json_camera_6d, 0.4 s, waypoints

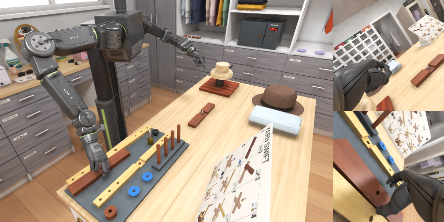R -259 228 750, -18 93 32, 77 34 -55, 58, tips 12 3 105, 20 74 105, 5 74 105, -8 34 55, -18 33 50. L 208 -262 1224, 21 97 15, -64 2 77, 0, tips 28 -66 79, 24 -89 104, 4 -33 54, -8 -32 49, -18 -32 46. Base. Camera 629, -1 -84 -54
{"right": {"position": [-0.259, 0.228, 0.750], "rotation": [0.614, -0.142, 0.777, 0.768, 0.337, -0.545], "gripper": 0.058, "thumb": [0.012, 0.003, 0.105], "index": [0.020, 0.074, 0.105], "middle": [0.005, 0.074, 0.105], "ring": [-0.008, 0.034, 0.055], "little": [-0.018, 0.033, 0.050]}, "left": {"position": [0.208, -0.262, 1.224], "rotation": [-0.739, 0.260, -0.622, -0.639, 0.023, 0.769], "gripper": 0.000, "thumb": [0.028, -0.066, 0.079], "index": [0.024, -0.089, 0.104], "middle": [0.004, -0.033, 0.054], "ring": [-0.008, -0.032, 0.049], "little": [-0.018, -0.032, 0.046]}, "base": [0.000, 0.000, 0.000]}

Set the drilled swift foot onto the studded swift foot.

{"right": {"position": [-0.243, 0.235, 0.739], "rotation": [0.613, -0.142, 0.777, 0.768, 0.337, -0.545], "gripper": 0.046, "thumb": [0.013, 0.005, 0.105], "index": [0.020, 0.074, 0.106], "middle": [0.005, 0.074, 0.105], "ring": [-0.008, 0.034, 0.055], "little": [-0.018, 0.033, 0.050]}, "left": {"position": [0.208, -0.261, 1.224], "rotation": [-0.739, 0.260, -0.622, -0.639, 0.024, 0.769], "gripper": 0.000, "thumb": [0.028, -0.066, 0.079], "index": [0.024, -0.092, 0.102], "middle": [0.004, -0.033, 0.054], "ring": [-0.008, -0.032, 0.050], "little": [-0.018, -0.032, 0.046]}, "base": [0.000, 0.000, 0.000]}
